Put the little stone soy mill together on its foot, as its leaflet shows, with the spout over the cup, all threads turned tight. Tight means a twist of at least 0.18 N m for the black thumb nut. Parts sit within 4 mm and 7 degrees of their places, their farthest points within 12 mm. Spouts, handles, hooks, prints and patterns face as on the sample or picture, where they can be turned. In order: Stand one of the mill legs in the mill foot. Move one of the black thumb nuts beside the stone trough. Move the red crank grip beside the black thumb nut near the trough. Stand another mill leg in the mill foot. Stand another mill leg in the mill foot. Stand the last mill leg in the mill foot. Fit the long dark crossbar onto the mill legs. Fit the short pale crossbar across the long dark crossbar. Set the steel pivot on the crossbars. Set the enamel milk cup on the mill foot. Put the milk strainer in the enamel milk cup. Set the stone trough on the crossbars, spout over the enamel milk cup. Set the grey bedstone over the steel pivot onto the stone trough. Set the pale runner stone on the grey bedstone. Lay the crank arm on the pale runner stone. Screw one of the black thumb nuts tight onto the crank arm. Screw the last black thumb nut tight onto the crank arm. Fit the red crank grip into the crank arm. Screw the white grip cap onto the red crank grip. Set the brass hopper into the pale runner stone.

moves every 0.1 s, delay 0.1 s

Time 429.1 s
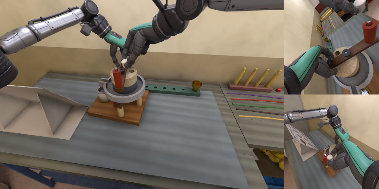C543 R489547339447583482466498594008t515531624i516563625m506545563r490543556l478542551e593504276 L481572376501600501400501501038t515479624i524427625m506426625r490460566l479461559e422529304 E508538

R488503502497508511500e494492499
R491505501498506508500e493493500
R494507501499504505500
R497504501500502503500
hold
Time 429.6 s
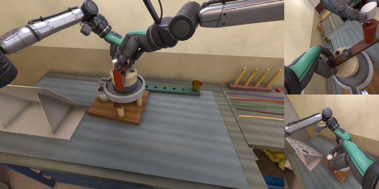C543 R483548341431571486478497597008t515531624i516563625m506545563r490543556l478542551e590501276 L481572376501600501400501501038t515479624i524427625m506426625r490460566l479461559e422529304 E508538

hold
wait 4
R500500499
R500501499501500499500
R500502499
R500502499
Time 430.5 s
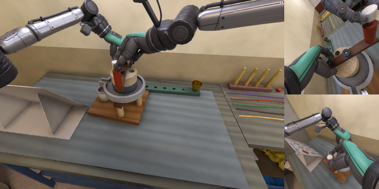C543 R482549341430570487479497598008t515531624i516563625m506545563r490543556l478542551e589500276 L481572376501600501400501501038t515479624i524427625m506426625r490460566l479461559e422529304 E508538

R500502500
R500502500
R500503500
R500504500
R500504500
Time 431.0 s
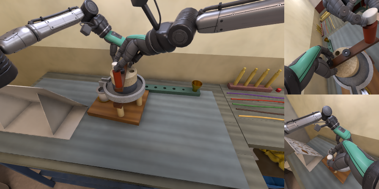C543 R482551341430571488479496598008t515531624i516563625m506545563r490543556l478542551e589499276 L481572376501600501400501501038t515479624i524427625m506426625r490460566l479461559e422529304 E508538

R500504499
hold
hold
hold
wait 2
R500500500t501506498i501494498
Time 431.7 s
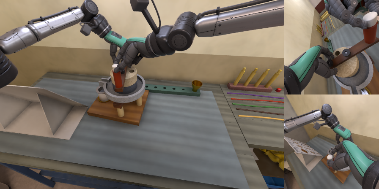C543 R482552341430571488479496598008t515531624i516563625m506545563r490543556l478542551e588499276 L481572376501600501400501501038t515479624i524427625m506426625r490460566l479461559e422529304 E508538

Rt501500500i500499500
Rt500499500i500501500
R500499500t500499500i500502500
R500498500t500498500i500502500
R500497500t500497500i500503500
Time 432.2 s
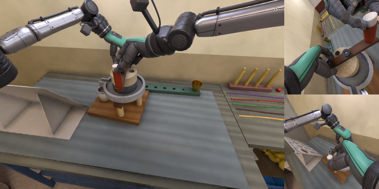C543 R482552341430571488479496598011t516529624i516564626m506545563r490543556l478542551e588500276 L481572376501600501400501501038t515479624i524427625m506426625r490460566l479461559e422529304 E508538

R500493500t500492500i500508500m500499504r500499504l500499501
R500488499t500492500i500509500m500498507l501497503
R500485500m500499509r500498507l501498505
R500485500t500497500l500499503
R500490500m500501504r500501503l500500502
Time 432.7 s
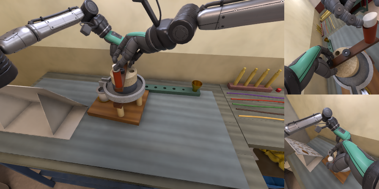C543 R482548341430571488479496598023t515521624i516574626m506543569r490541560l479539554e589500276 L481572376501600501400501501038t515479624i524427625m506426625r490460566l479461559e422529304 E508538

Rr500500502l500500502
Rm500500502r500500502
Rr500499503
Ri499500500r500500501l500500501
Rt500496501i500504501m500500504
Rt499487502i502515502m499504522
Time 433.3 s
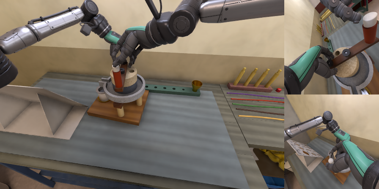C543 R482545341430571488479496598025t515520624i515575626m506543574r490541566l478539558e590500276 L481572376501600501400501501038t515479624i524427625m506426625r490460566l479461559e422529304 E508538

Rt500476500i504524500m498525542l501500501
Rt500474498i506522498m499549544r500499501
Rt500480497i507517497m501558529
Rm502538509l500500501
Rt500496499m502520501
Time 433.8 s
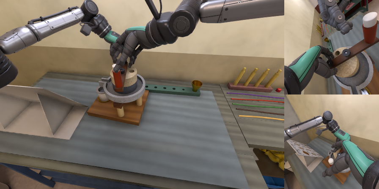C543 R482545341430571488479496598095t515490624i522604625m505595626r490540566l479539559e590500276 L481572376501600501400501501038t515479624i524427625m506426625r490460566l479461559e422529304 E508538

hold
Rm500504500
Rt500502501i500494501m500497500
R500500500500500499500t500504501i500492501m500495500
R499500500500501497500t500504501i500493501
R499499500501501495500t500506501i500495500m500495500
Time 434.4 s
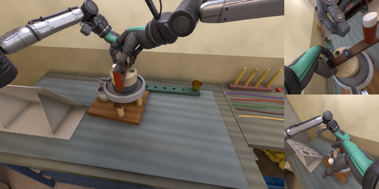C543 R482545341430571488479496598096t515488623i524602625m506604625r490540566l479539560e590500276 L481572376501600501400501501038t515479624i524427625m506426625r490460566l479461559e422529304 E508538

R499499499501502493500t500506501i500495500m500496500
R499499499501502490500i500495500m500496500
R498500499501503488500i500495500m500495500e482482496
R497500499501503487500i500495500m500495500
R497500499501503486500i500495500m500495500
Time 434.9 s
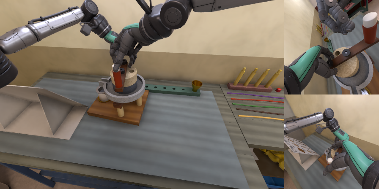C543 R482546341441580491482498598083t515497625i524592625m506597625r490540567l479539560e584493274 L481572376501600501400501501038t515479624i524427625m506426625r490460566l479461559e422529304 E508538

R497499499501503485500t500500499i500495500m500495500
R497499499502504484500t500502499i500495500m500495500e473483495
R497500498502504484500t500503500i500495500m500495500
R497500499502504484500t500504500i500495500m500495500
R497501499501504484500t500504500i500495500m500495500
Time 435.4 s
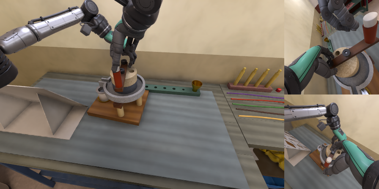C543 R481546341462592495487500599074t515499625i524585625m506589625r490540567l479539560e571485272 L481572376501600501400501501038t515479624i524427625m506426625r490460566l479461559e422529304 E508538

R497500499501503485500t500504500i500495500m500495500
R497500499501503486500t500504500i500495500m500495500
R497500499501503488500t500504500i500495500m500495500e481501503
R497500499501502490500t500504500i500495500m500495500
R499501499501502491500t500504500i500495500m500495500
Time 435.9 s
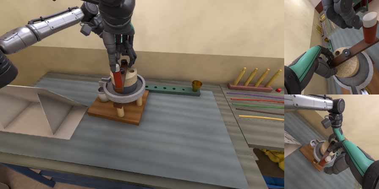C543 R480547340489599499494501600059t515505625i524577625m506581626r490540566l479539560e559483272 L481572376501600501400501501038t515479624i524427625m506426625r490460566l479461559e422529304 E508538

R499501500501501493500t500504500i500495500m500495500
R499500500500501496500t500504500i500495500m500495500e495504503
Rt500505500i500495500m500495500e500504503
Rt500505500i500495500m500495500
Rt500505500i500495500m500495500
